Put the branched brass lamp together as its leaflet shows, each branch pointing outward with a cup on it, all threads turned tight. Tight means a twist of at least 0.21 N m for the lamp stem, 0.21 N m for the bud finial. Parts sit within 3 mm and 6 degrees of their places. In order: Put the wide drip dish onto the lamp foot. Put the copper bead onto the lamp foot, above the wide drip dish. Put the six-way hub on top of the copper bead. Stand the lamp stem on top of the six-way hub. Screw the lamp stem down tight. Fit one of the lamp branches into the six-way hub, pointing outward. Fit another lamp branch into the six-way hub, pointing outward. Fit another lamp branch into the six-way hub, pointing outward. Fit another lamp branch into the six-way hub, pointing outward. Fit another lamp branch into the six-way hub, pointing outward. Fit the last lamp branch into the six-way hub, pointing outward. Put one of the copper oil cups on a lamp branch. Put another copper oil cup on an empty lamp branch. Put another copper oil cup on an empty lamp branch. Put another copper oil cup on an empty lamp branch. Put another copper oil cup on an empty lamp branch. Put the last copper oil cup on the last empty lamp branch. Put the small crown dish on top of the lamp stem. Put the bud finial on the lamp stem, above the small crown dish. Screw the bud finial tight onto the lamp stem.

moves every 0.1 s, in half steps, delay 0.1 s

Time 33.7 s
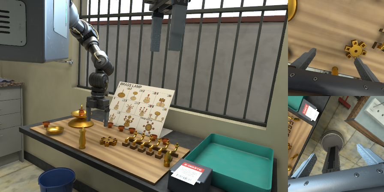C510 R511493359500600500524500403110e529411301 L451583499500600500586500449104e419473539

L573524461500506500500
L550526479500504500500
L529526491
L512520497
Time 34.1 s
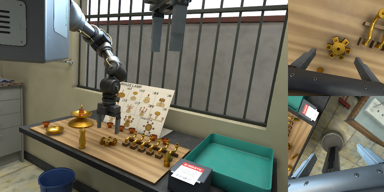C510 R511493359500600501524500403110e529411301 L464588492500600500584500446104e439480535

L504510499
hold
hold
hold
L500524498
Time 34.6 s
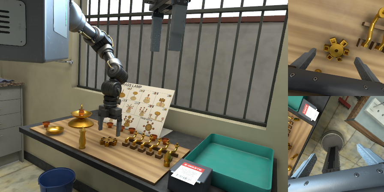C510 R511493359500600501524500403110e529411301 L465590491500600500584500446104e441481534

L501548498
L500556498
L502546500
L500532500
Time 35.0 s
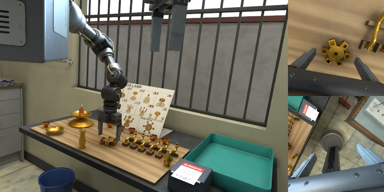C510 R511493359500600501524500403110e529411301 L465598491500600500584500446104e443486532

L500520498e509510494
hold
L500502500
hold
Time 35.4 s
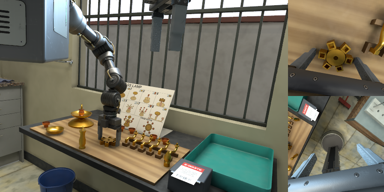C510 R511493359500600501524500403110e529411301 L465602491500600500584500446104e444489531

hold
L500500500500500498460
L500500500500500498460
L500500500500500500460
L500500500500500500460
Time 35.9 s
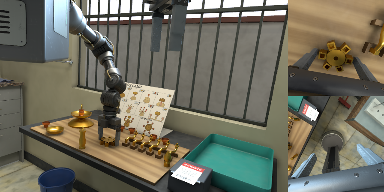C510 R511493359500600501524500403110e529411301 L465602491501600500584499446090e443488531

L500500498500500500490
L500500498500500500490
L500490498500500500490
L500476500
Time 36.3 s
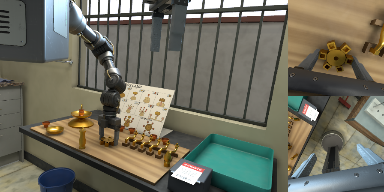C510 R511493359500600501524500403110e529411301 L465602491501600500584499446084e443488531

L492460510
L478450526
L455444550
L433442577
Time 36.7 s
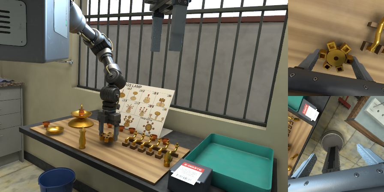C510 R511493359500600501524500403110e529411301 L464596493501600500584499446083e439484534

L415442596
L408442603
L407440606
L408440603500498502500
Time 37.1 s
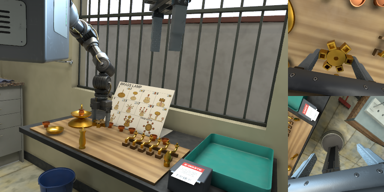C510 R511493359500600501524500403110e529411301 L448585511501600500584499446083e414470539

L408440603
L410442603e379452469
L412446600e394464465
L420452590e415472466
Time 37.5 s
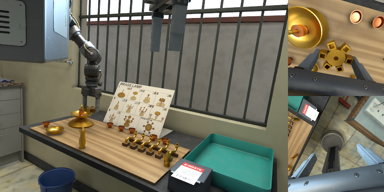C510 R511493359500600501524501403110e529411301 L430573532500600500584500446083e387458535

L431460577
L444472566
L460490547
L476506529
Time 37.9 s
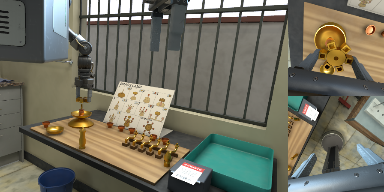C510 R510493359500600501524500403110e529411301 L416565548500600499584499446083e374454530

L489512513
hold
hold
hold
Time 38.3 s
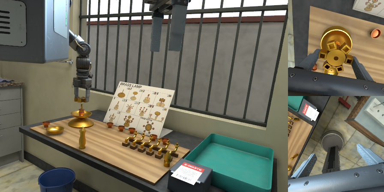C510 R511493359500600501524500403110e529411301 L413567552500600500584500446083e375454530

hold
hold
L501498498
hold
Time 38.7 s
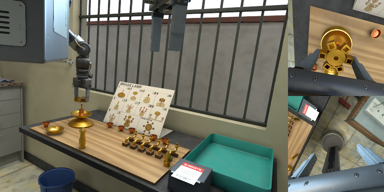C510 R511493359500600501524500403110e529411301 L413566552500600500584500446083e374454530

L501498498
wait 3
L502512500502498500500
L502528500
L502538500
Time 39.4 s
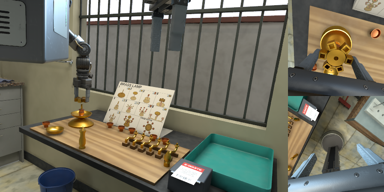C510 R511493359500600501524500403110e529411301 L413567552500600500585500447083e375454530

L500534500
L500526498
L500516498
hold
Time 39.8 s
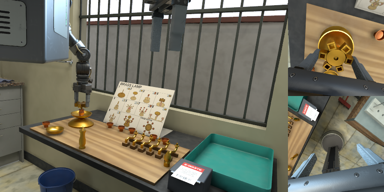C510 R511493359500600500524500403110e529411301 L413575552500600500585500447083e379456532

hold
hold
hold
L502508500
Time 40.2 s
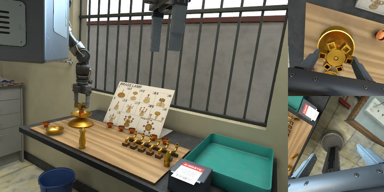C510 R511493359500600501524500403110e529411301 L413576552500600501585500447083e380456533

L500518500
L500518500
L500512500
L500504498
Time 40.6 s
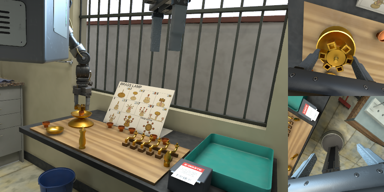C510 R511493359500600501524500403110e529411301 L413579552500600501585500447083e382457534

hold
hold
hold
L500502500500500500512
hold
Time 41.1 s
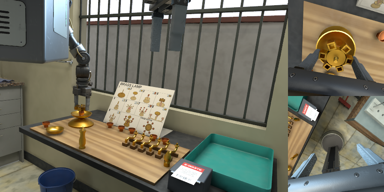C510 R511493359500600501524500403110e529411301 L413579552500600501585500447083e383458534

hold
hold
L500498500
L500486500
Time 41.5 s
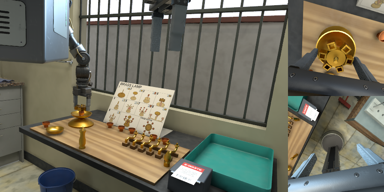C510 R511493359500600501524500403110e529411301 L413579552500600501585500447096e383458534

L500472498e477494491
L498460499e463490485
L500454500
L500460500
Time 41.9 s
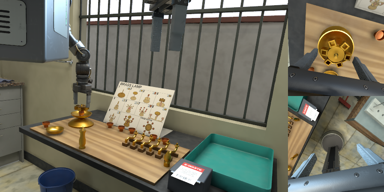C510 R511493359500600501524500403110e529411301 L413574552501600501585500447096e379456532

L500468500
L500480500
L502486500
hold
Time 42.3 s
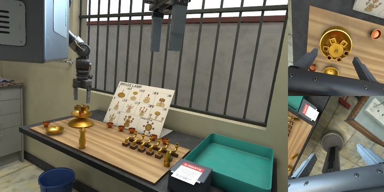C510 R511493359500600501524500403110e529411301 L413568552500600501585500447096e375454530

hold
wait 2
L500500500
L499500502
hold
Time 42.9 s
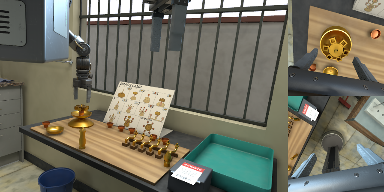C510 R511493359500600501524500403110e529411301 L413567552500600501585500447096e374454530

hold
hold
B500500503
B500500512
B500500527
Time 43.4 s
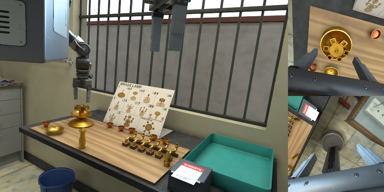C510 R511493359500600501524500403110e529411301 L413567552500600501585500447096e374454530

L496500501 B500500541
B500500552
R497498505 L494502501 B500500562
B500500570
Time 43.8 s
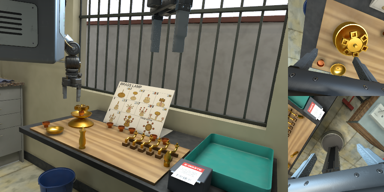C510 R512493369500600501534501406110e537411314 L394567551500600501590500457096e358454525

B500500577
B500500579
B500500578
B500500575
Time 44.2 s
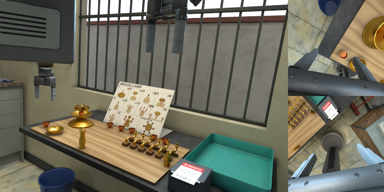C510 R512493391500600501553500415110e547411341 L357567542500600501597500477096e328454509

B500500568
B500500560
B500500549
B500500536
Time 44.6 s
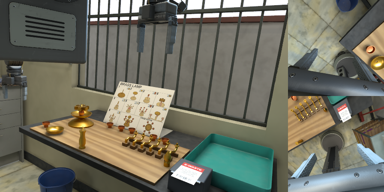C510 R507493410500600501569500428110e552411369 L325567527500600501600500497096e304454489

R503502497 L504498499 B500500523
L504498501
R503500497 L505498503
hold
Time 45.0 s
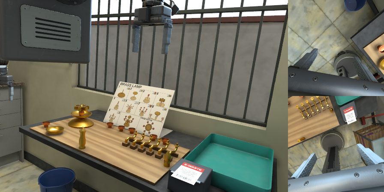C510 R504493416500600501574500433110e552411379 L314567520500600501600500505096e296454480

hold
hold
hold
L518492500500500500460
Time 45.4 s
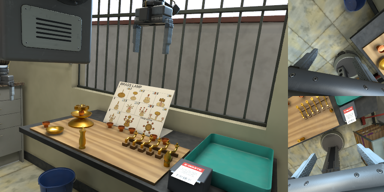C510 R505493416500600501574500433110e552411378 L315567521500600501600500504096e296454480

L543486499500498500460
L577486495500496500460
L603492491500494500461
L626498483500494500500
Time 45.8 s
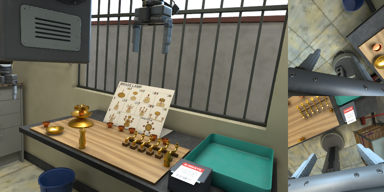C510 R505493416500600501574500433110e552411378 L323565520500600501600500506074e297454482

L634504475500492500500
L641506469498492500500
L635506464498492500500
L636504460500492498500
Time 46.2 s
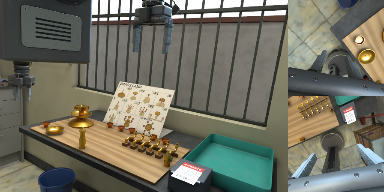C510 R505493416500600501574500433110e552411378 L349565516499600501599500511050e305459494

L635504456500492498500
L636504451500492500500e616538591
L634504450498492500500
L632504450500492500500
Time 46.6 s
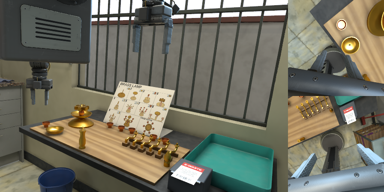C510 R505493416500600501574500433110e552411378 L376566506500600501599500516050e324467511

L632506444500492500500
L629504439500492500500
L628504435498492499500e685520538
L625504432498492500500e690508527
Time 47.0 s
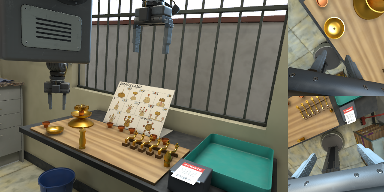C510 R505493416500600501574500433110e552411378 L403567496500600501598500521050e355475525

L619504433500492500500e690498508
L605506434500492500500e673496490
L588510441500492500500e641500479
L570514450500494500500
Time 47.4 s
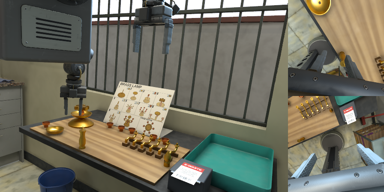C510 R505493416500600501574500433110e552411378 L426569482500600500596500527050e393475527

L551516458500496498500
L530518472
L515520484
L505514495
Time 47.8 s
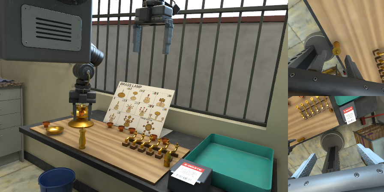C510 R505493416500600501574500433110e552411378 L437572473500600500595500530050e410478522

hold
hold
hold
L502522500
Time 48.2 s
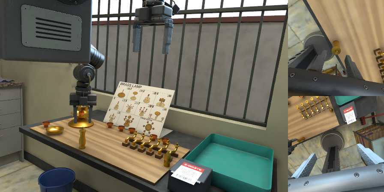C510 R505493416500600501574500433110e552411378 L438574473500600500595500530050e410480521

L502546500
L500560500500500502500
L500558500
L500552498
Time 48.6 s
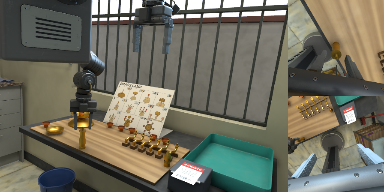C510 R505493416500600501574500433110e553411378 L438582473500600500595500530050e409486520

L500542498
L500530500
L500518500
hold
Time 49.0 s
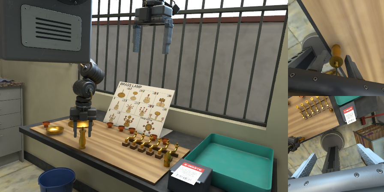C510 R505493416500600501574500433110e553411378 L439590473500600500595500530050e408492518

L500502500
L500500500
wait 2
L500500500500498500460
L500500500500498500460
L500500500500500500460
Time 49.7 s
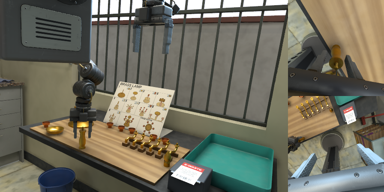C510 R505493416500600501574500433110e553411378 L439591473500600500595500530050e408493517

hold
L500500500500500500466
hold
L500490500
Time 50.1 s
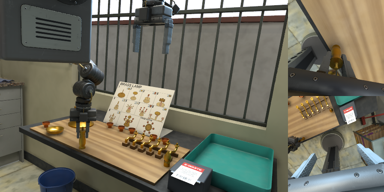C510 R505493416500600501574500433110e552411378 L439591473500600500595500530026e408493517

L500474500e506480507
L492460508500494500500e496466516
L476454520500484500500e475460523
L459452541500464500500e440460532
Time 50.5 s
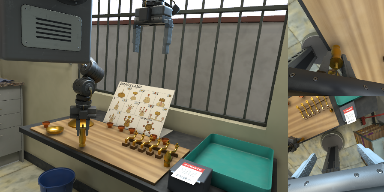C510 R505493416500600501574500433110e552411378 L438587473500600500595500532026e408490519

L446452563500442500500e412454536
L439454579500422500500e395448535
L442454589500410500500e389444528
L449454593500402500500
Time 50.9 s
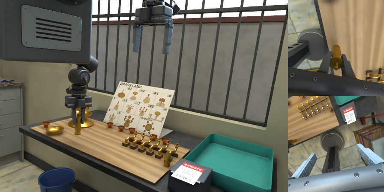C510 R505493416500600501574501433110e553411378 L428578485500600500577500564026e392481525

L455454594500400500500
L460454597500398500500
L463454598500398500500
L467454599500400500500
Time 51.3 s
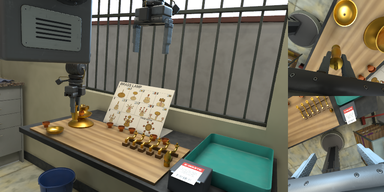C510 R505493416500600501574501433110e553411378 L419569504500600500518500598026e371471528

L471454600500400502500e447464495
L477452605500398502500e466464496
L483454603500400502500e474470496
L490456601502402500500e487478499
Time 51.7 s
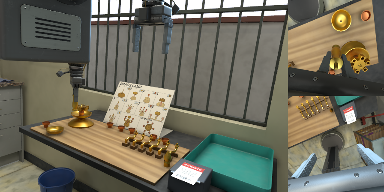C510 R505493416500600501574500433110e553411378 L413560524500600499450501586026e359464527

L494460598502406500500e500482502
L500468589502420500500
L505478577500438500500
L507496554500462502500
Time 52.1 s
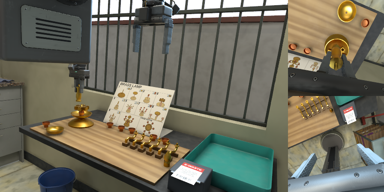C510 R505493416500600501574500433110e552411378 L412552544500600499408501539026e358461527

L508508531502482501500
L505512513
hold
hold
